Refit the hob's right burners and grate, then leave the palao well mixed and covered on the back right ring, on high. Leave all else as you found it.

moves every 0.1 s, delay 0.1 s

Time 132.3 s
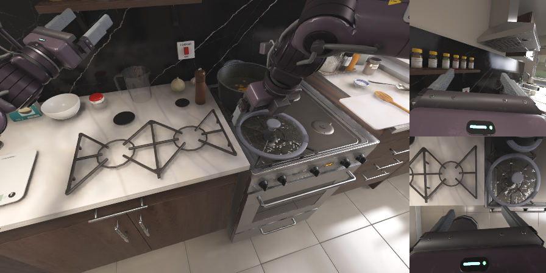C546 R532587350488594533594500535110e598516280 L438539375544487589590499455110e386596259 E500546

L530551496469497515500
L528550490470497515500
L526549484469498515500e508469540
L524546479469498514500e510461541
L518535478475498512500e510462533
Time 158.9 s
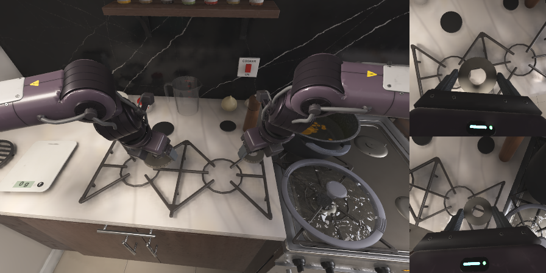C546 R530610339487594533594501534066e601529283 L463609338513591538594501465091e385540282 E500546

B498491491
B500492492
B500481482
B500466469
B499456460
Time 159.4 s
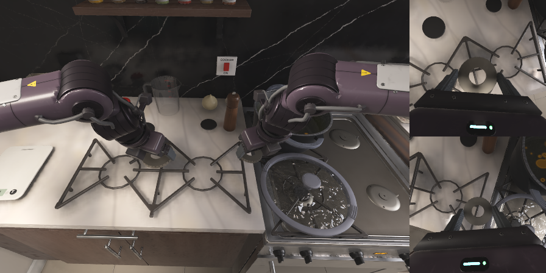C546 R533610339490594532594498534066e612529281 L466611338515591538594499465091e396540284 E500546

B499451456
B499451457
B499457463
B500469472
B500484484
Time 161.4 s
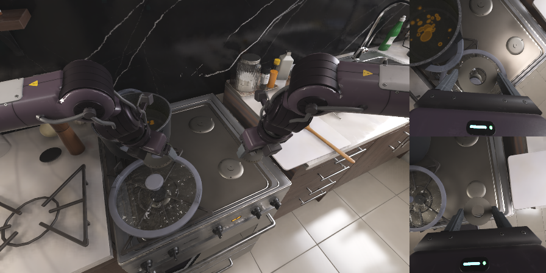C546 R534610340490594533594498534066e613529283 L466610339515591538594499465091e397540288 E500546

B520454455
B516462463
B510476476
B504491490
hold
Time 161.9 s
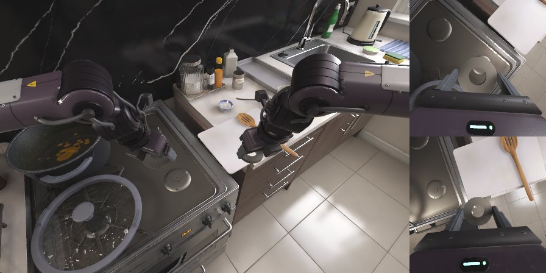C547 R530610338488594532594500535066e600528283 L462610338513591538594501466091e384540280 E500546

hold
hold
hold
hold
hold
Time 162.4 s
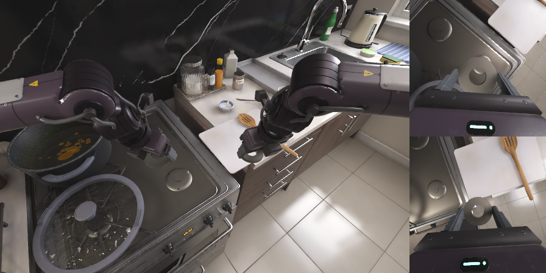C546 R532610339488594532594500534066e603529283 L464610338514591538594500465091e388540282 E500546

hold
hold
hold
R496500499500498500500 L497500504500499500500
R492502500500495500500 L494502510500497500500
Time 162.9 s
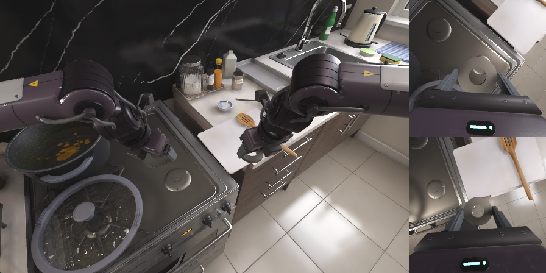C546 R531610339488594532594500535066e604529283 L464610339514591538594500466091e388540282 E500546

R484503500500491500500 L488504520500495500500
R476504500500487500500 L481506529500493500500
R471505500500484500500 L476507535500491500500
R468506500500483500500 L474508540501490500500
R467506500501482501500e480500514 L474508541501490500500e509502509
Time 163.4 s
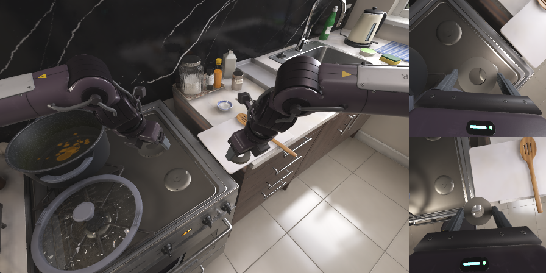C546 R518613339481594528581500558066e596530290 L453614356508592539598500480091e389543284 E500546

R468506499501482501500 L474507541501490500500e512500511
R469506499500482500500 L474506540501490500500
R469507499500482500500 L475508540500490500500
R469507500500482501500 L476513539500490500500
R470509500500483500500 L479519536501490501500
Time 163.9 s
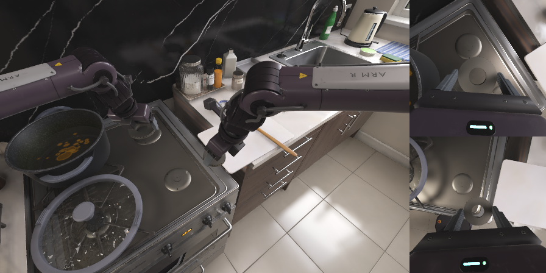C546 R501617340472594520559500581066e585531297 L440619377502592540600499497091e397545291 E500546

R471511500501483500500e473504513 L484523529501493501500
R473514500501483500500e474507512 L490525522501497500500
R476519500500487501500e475511511 L494528516
R478524500500493501500 L497532512
R481528501 L499532509
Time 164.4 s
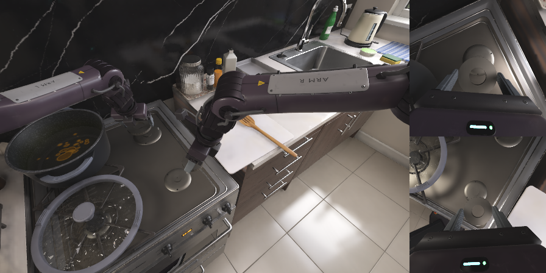C546 R486626340468594511534500594066e571535303 L432634392498592540600500506091e406553297 E500546

R486532502500499500500 L501531506
R490534502 L501523504
R493533501 L501514502
R495525500e488514503 L502505499
R497515500 Le507501504
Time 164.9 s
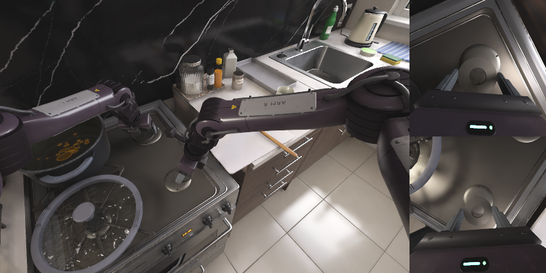C547 R479644341468594510532501595066e562546306 L432647395498592540600500506091e411560299 E500546

R499506500
hold
R502499498
hold
hold
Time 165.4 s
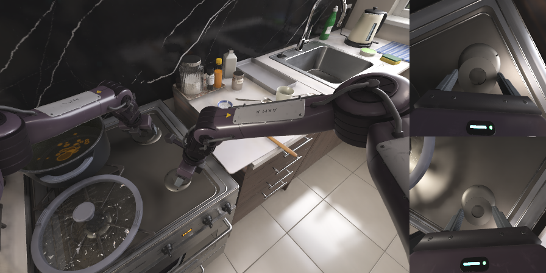C546 R478647342467594511532500595066e561547306 L432647395498591540600500506091e411559299 E500546

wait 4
R502499499 L502498498
hold
hold
hold
R498500500501500502500 L502499502502500500500
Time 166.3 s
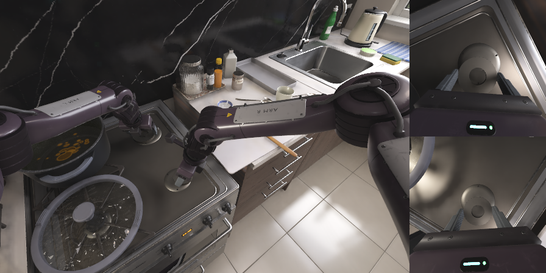C546 R478647342467594511532500595066e562546306 L432647395498591540600500506091e411559299 E500546

R496501501502500504500 L502499507503500500500
R494504503503500507500 L503502512505500501500
R492506503503500509500 L504504515507500501500
R495508501502500507500 L502506509506500500500
R499507500502500504500 L501506502504500500500
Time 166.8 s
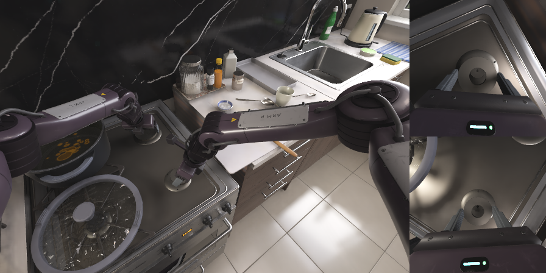C547 R475650343458590514532500595066e565552306 L433649401497588548600500506091e413562300 E500546

R500506499 L500505498
R500504499 L500504498
R500503499 L500503500
R499501500 L501501501
R498501500499500498500 L501500501498500500500
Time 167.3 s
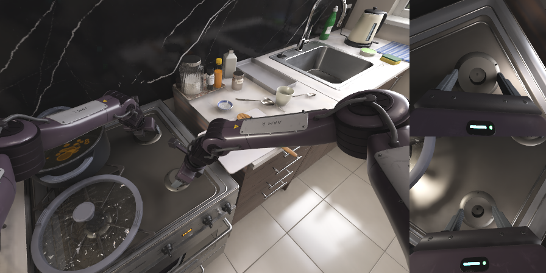C546 R474653344456588515532500595066e565554306 L433652402497587550600500506091e414564300 E500546

R498501500498500496500 L501501501496500500500
R499502500497500492500 L501502500494500500500
R500503500497500490500 L501503499493500500500
R500503500498500493500 L501503499495500499500
hold
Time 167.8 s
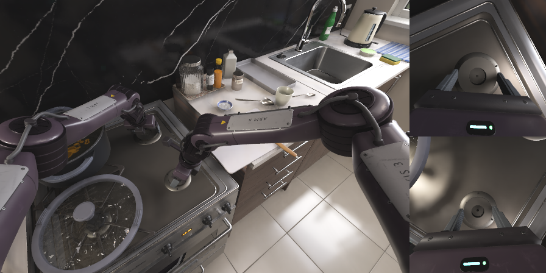C546 R473653345466593511532500595066e555552307 L433653404497591541600501506091e426566304 E500546

hold
L502502498
hold
R501502499 L502501498
R501499499500501498500 L502497497
R502495499499501497500 L502492495
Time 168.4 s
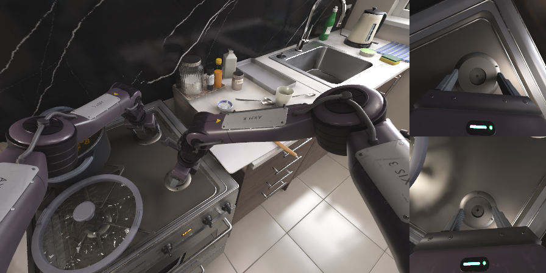C546 R473653344469594511532500595066e555552307 L433652403498591541600500506091e426565304 E500546

R507489497499500496500 L502488488
R512484495499500495500 L501486480499500500500
R512487493499500496500 L501489479
R509492495499500498500 L501493485
R506497497499500499500 L501498491
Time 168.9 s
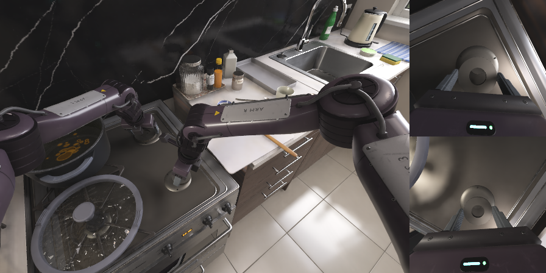C546 R478647343475596509532500595066e556547307 L434648396498592540600500506091e413560300 E500546

L501499497
hold
hold
hold
hold
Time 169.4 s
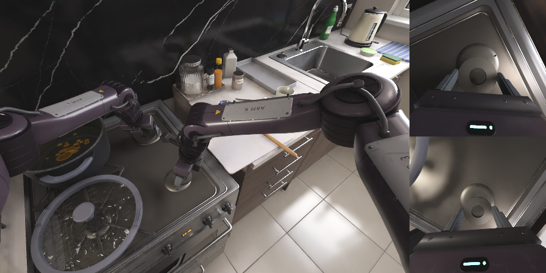C547 R478648342475597508532500595066e556547306 L434648395498592540600500506091e413560300 E500546

L501498498
hold
hold
R498500500501500502500 L501499502502501500500e507499504
R495501501502500504500 L500499507504501500500
R493504501502500507500 L499501512506500501500
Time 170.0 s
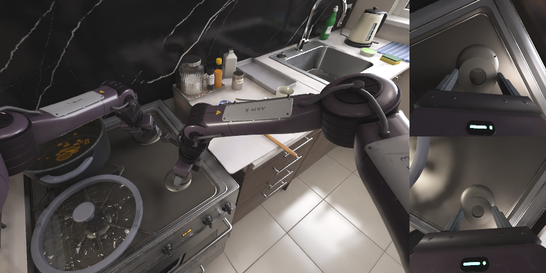C546 R476648343471595510532500595066e557548306 L433648398498590543600500505091e413559300 E500546

R492506502503500508500e506510500 L499504513506500501500
R495507501502500507500e504508500 L501506508505500500500
R499506500502500504500 L501506501504500500500
R500506499501500502500 L501505498
R500506497 L501505498
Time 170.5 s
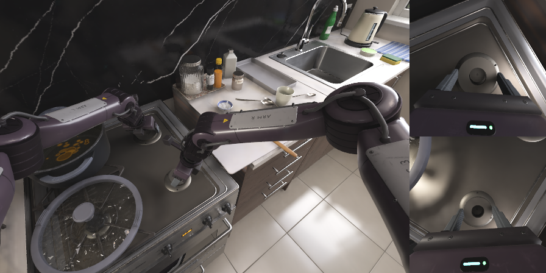C546 R474653344463592512532500595066e560552306 L433652402498587549600500505091e414563300 E500546

R500502499 L500502500
R499501500 L501501501
R498501500500500498500 L501501502498500500500
R498502500499500495500 L500501501496500500500
R499503500497500492500 L500502500494500500500
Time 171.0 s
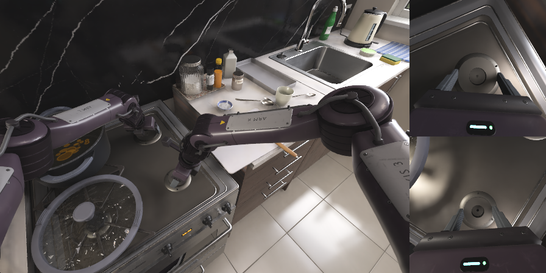C546 R472654344466593512532500595066e555552307 L433653403498589546600500505091e419565302 E500546

R500502500496500490500 L500501499493499500500
L501499498495499500500
hold
R501501499500500500500 L501499498
hold
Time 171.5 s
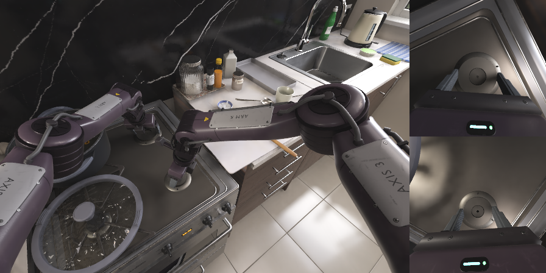C546 R472654345475597508532500595066e548552307 L433654404498592539600500505091e429566304 E500546

R501499499 L501498497500500500500
hold
hold
hold
L501498496
hold
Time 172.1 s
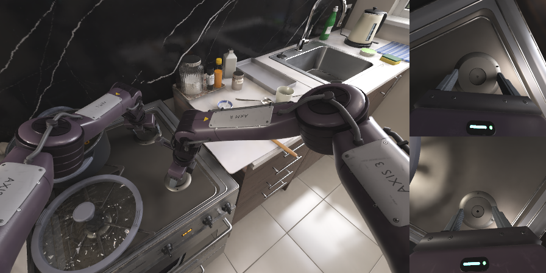C546 R472654344475597508532500595066e549551307 L433654403498592539600500505091e429566304 E500546

hold
hold
R501499499500500500514 L501498497500500500513
hold
hold
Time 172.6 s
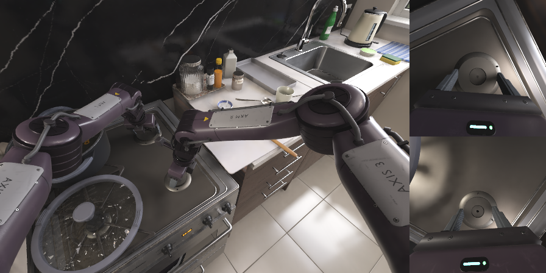C546 R473654344475597508532500595070e549551306 L433654403498592539600500505091e430566304 E500546

hold
hold
hold
hold
R501496498 L501495496
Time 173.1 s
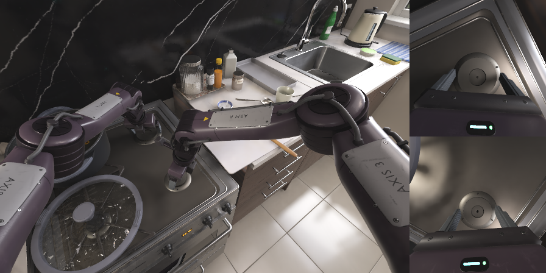C547 R472654344475597508532500595080e549551306 L433653403498592539600500505104e430566304 E500546

R502491499 L501490496501500500500
R502480499501502500500 L501479496501501501500
R503468498501503500500 L500467494
R504458498501507501500 L501457492499503500500
R507452498501512502500e515476497 L501452490498505500500
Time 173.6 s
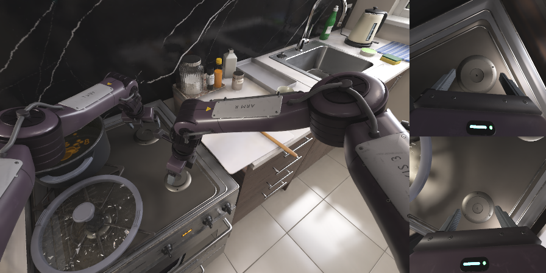C547 R473640344475596511538499592080e553544306 L433640402499592539600500503104e421557303 E500546

R509450497502515502500e516476496 L503450488498506500500
R512450497502515502527e516478495 L504450486498506500480
R520455497501515502500e522479493 L507454480497506500500
R530461497501515502500 L512460472497506501500
R539471497502516502500 L518468465498506501500e481481488
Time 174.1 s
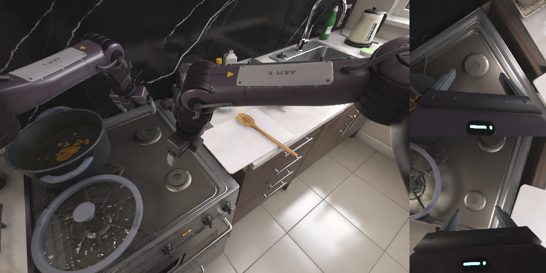C546 R485613343477595523566498576093e567531302 L437612392503593536600501490084e410543298 E500546

R547482497502516502500 L522478459498506500500e481485488
R551488497502515502500 L524484455497506500500e483490488
R551492497502515502500 L525487455497506500500e488486489
R551493498501515502500 L525488455497506500500e490482488
R552493497501515502500 L525489454497506500500e493481489
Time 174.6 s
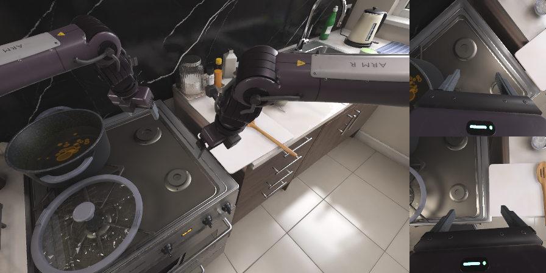C546 R513608343481593532585499553107e591530293 L450604368506595531598501478084e399534290 E500546

R549493497502515501500 L525489454497506500500e496480489
R544494497502513501500 L525489454497506500500e499478489
R533495498501510501500 L523490457498506500500e501480491
R522496498500507501500 L520490461498505500500
R511498499 L515493470498504500500
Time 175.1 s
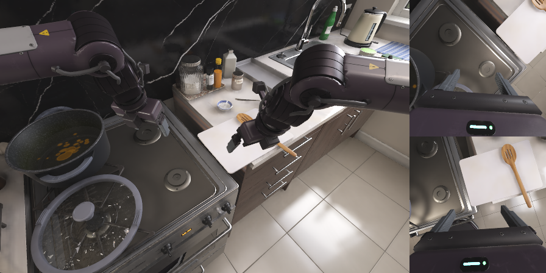C546 R531605342485591538594501535107e605531283 L462598346509596528595501468084e396524284 E500546

L510496481498503500500
L505498490
R499500499
L500499498
hold
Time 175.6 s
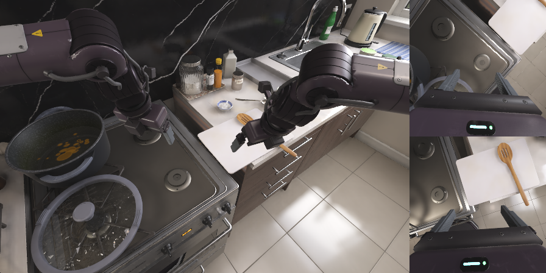C546 R531605342486592538594500535107e606532282 L464597342509596526594500466084e396523283 E500546

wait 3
R498499499 L499500499
hold
hold
R500500499
B498504506
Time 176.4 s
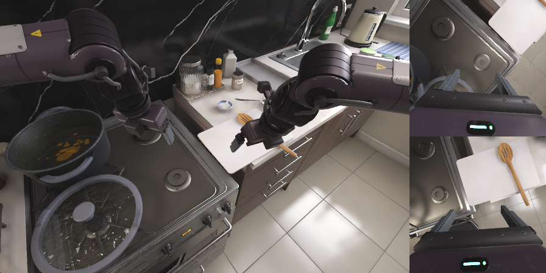C546 R531605342486592538594500535107e606531282 L464598342509596526594500466084e396523283 E500546

B492513521
B485524538
R493497496501500499500 B480530548
B481530547
B486522536
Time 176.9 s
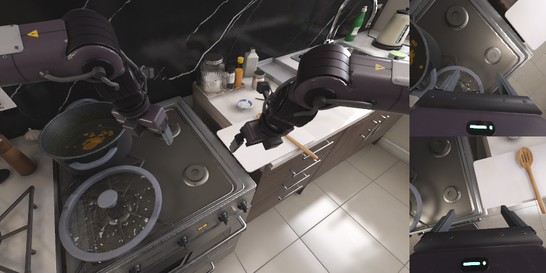C546 R531605342486591538594500535107e606531282 L463598341510596526594500467084e396523282 E500546

B493511518
B497508512
B498518524
B495530541
B493536549
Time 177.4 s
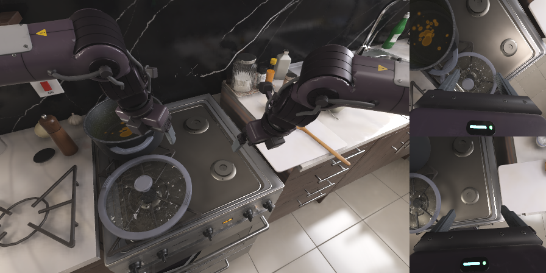C547 R529606342484591537594502535107e600532281 L462597342508596526594502466084e391523282 E500546

B494534545
B496524531
R510500499500501501500 B498511514
B499510514
B498520529
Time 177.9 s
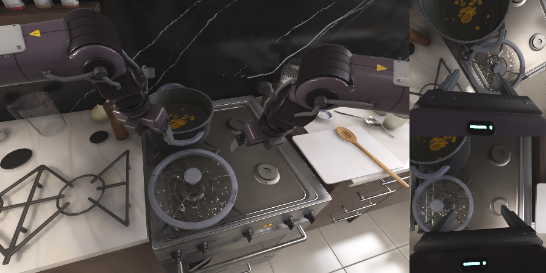C546 R533605343486591538594500534107e607532282 L465597342509596526594500466084e398523284 E500546

B497531544
B496536549
R483496497 B497532542
B498520525
B500510512
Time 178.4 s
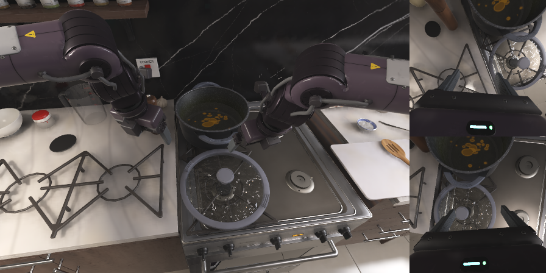C546 R532605342487592538594499535107e609531282 L464598342511596526594498467084e400523282 E500546

B501512517
B501523533
B501533546
B502536549
B502530539
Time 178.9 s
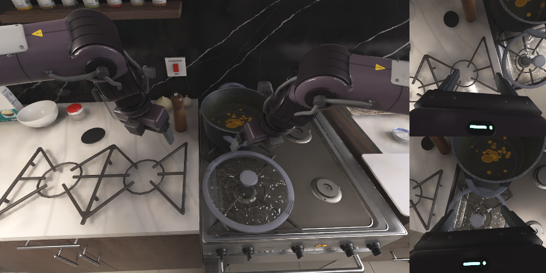C546 R529606342485591538594501535107e597531285 L462598342508596526594501466084e388523280 E500546

B501517521
B501509511
B504513520
B506525537
B507534548
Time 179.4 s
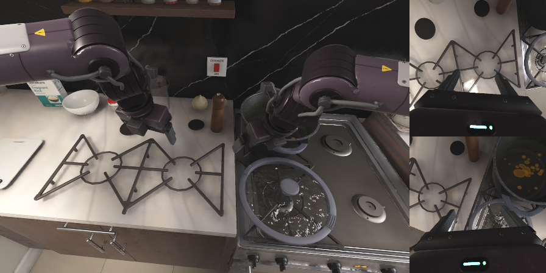C546 R530606343484591538594502534107e600532283 L463596342507596526594502466084e390523285 E500546

B508535547
B506527535
B503514517
B503508512
B507514524
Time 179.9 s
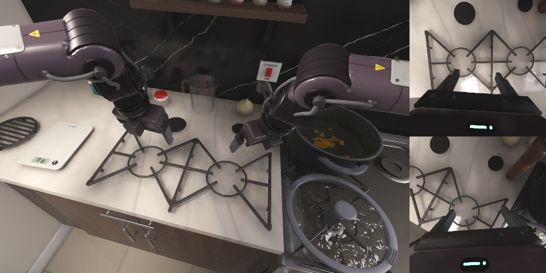C547 R533605341487592538594499535107e611532281 L466598341511596526594499466084e401522282 E500546

B511525540
B513533548
B513533546
B510524532
B504510513
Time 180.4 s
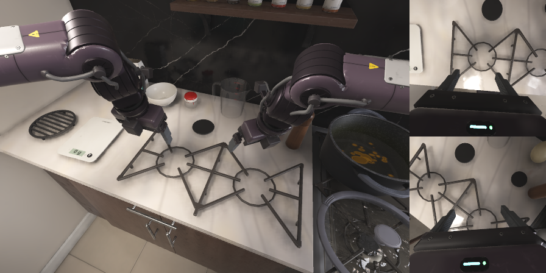C547 R532605342487592537594499535107e610531280 L464599341511596525594498467084e401523280 E500546

hold
hold
hold
hold
hold
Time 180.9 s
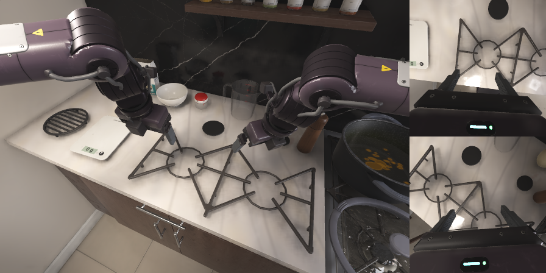C546 R530605343485591538594501535107e602532284 L463597342508596526594501466084e393523284 E500546

hold
L502498497
hold
hold
R499501504
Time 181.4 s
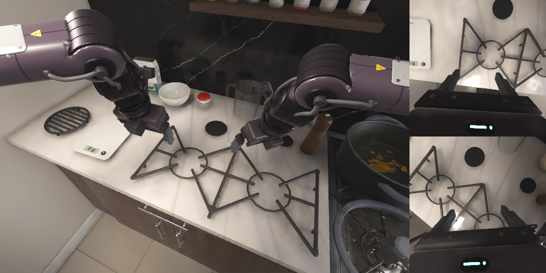C546 R531605342486591538594500535107e605532282 L464597342509596526594500466084e396523283 E500546

R494504512
R490507522
R488510530
R486512537
R485513541e469505524
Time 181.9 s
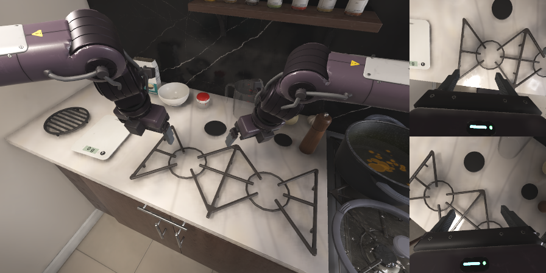C546 R527609354486592538594500535107e597534290 L464598342509596526594500466084e396523283 E500546

R484513543e466505523
R484512543e465509522
R484513543e462511521
R484514543e459512519
R485516542e456516517
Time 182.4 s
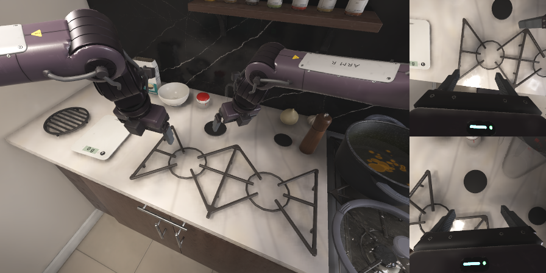C546 R518617378486592537594500535107e577538302 L464598342509596526594500466084e396523283 E500546

R486519539501501500500e454520514
R488524531e459523510
R492526522e465524507
R496521512
R499513505
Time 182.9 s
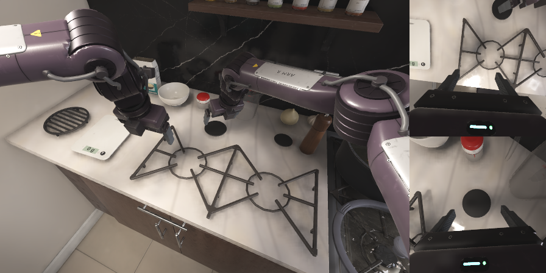C547 R511631396486592538594500534107e558548306 L464598342509596526594500466084e397523282 E500546

R501506500
R501501498
hold
hold
hold
R499505501
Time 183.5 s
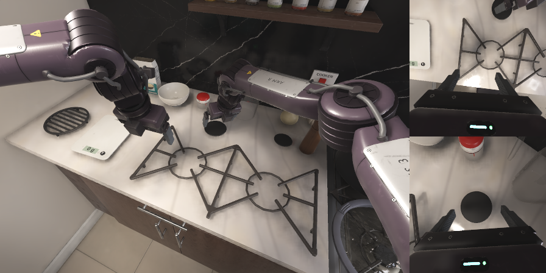C546 R511633397486591538594500534107e557550307 L464598342509596526594500466084e396523283 E500546

R498511503
R497516503
R497518503
R498517501
R500512499
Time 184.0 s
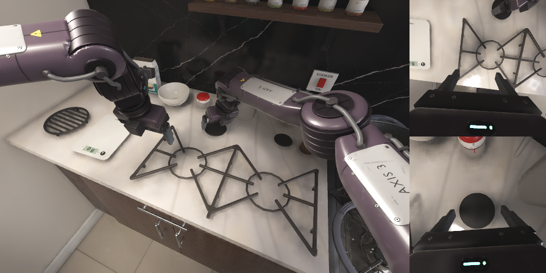C546 R509642400486592538594500534107e549557306 L464598342509596526594500466084e397523283 E500546

R502506497
hold
hold
R501499497501500500473
hold
